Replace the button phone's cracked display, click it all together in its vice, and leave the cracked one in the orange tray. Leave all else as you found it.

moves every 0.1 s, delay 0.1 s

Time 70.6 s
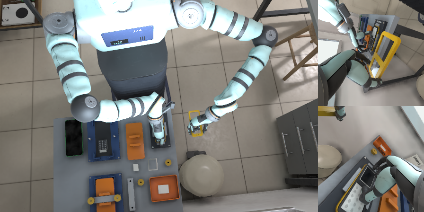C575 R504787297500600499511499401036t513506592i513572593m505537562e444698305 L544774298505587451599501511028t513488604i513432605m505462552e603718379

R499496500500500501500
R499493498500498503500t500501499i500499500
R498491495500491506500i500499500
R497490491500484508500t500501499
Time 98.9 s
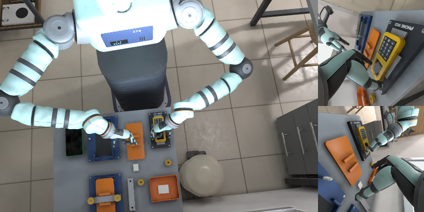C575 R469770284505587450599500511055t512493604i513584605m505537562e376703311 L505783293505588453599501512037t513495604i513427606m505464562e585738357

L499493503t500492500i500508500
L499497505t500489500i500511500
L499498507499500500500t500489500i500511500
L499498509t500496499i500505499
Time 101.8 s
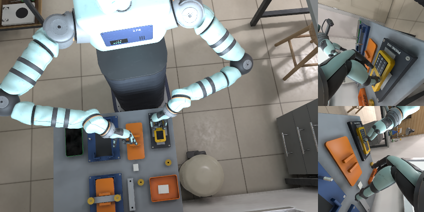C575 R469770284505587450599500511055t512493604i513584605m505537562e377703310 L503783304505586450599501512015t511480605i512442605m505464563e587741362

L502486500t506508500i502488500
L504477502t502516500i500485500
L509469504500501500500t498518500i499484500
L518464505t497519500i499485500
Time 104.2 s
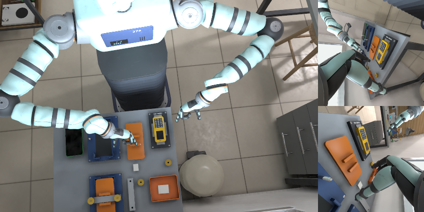C575 R469770284505587450599500511055t512493604i513584605m505537562e377703311 L533761309505587451599501511055t513507604i513414605m505464563e605709382

done
